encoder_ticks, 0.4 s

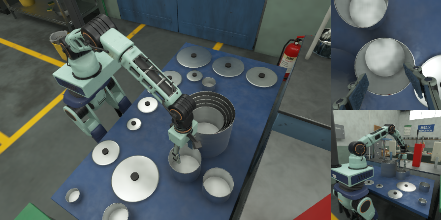R joints 17 55 9 68 -9 57 5, 645 -127 163, 0 -1 -100, -20 -98 0, 74. Torso joints 408. Base. Camera 866 -507 971, -39 51 -77, 85 51 -9
2237,2672,2153,2825,1942,2699,2108,74,408,0,0,2048

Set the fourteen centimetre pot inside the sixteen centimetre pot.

2235,2681,2151,2830,1940,2682,2110,74,408,0,0,2048
